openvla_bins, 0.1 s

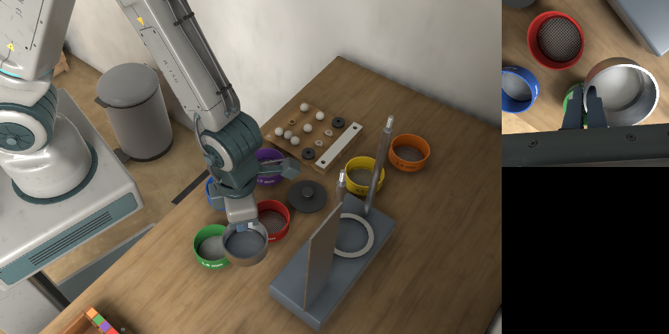R -17 99 840, 5 61 79, 19 77 -61, 4. Base. Camera 822, -5 -61 -79

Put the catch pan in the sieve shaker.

144 120 132 126 114 108 0 128 128 128
